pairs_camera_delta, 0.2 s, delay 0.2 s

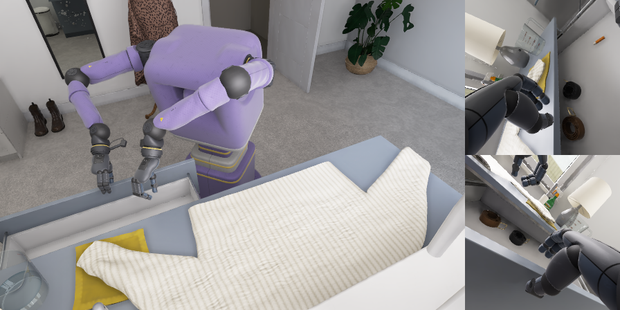R -457 111 1059, 7 92 39, 14 38 -92, 55, tips 17 5 106, 26 76 107, 7 76 107. L -263 119 919, 25 84 48, 52 -53 67, 17, tips 17 -24 105, 26 -57 107, 7 -57 107. Camera 963, -3 -74 -67

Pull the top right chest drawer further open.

R: position x=+1 y=+17 z=+16 rotation rx=-0.1 ry=+0.0 rz=+0.0 grip=-1 thumb thumb_x=+0 thumb_y=+0 thumb_z=+0 index index_x=+0 index_y=+0 index_z=+0 middle middle_x=+0 middle_y=+0 middle_z=+0 | L: position x=+0 y=+0 z=+1 thumb thumb_x=-1 thumb_y=+0 thumb_z=+0 index index_x=+0 index_y=+0 index_z=-1 middle middle_x=+0 middle_y=+0 middle_z=+0
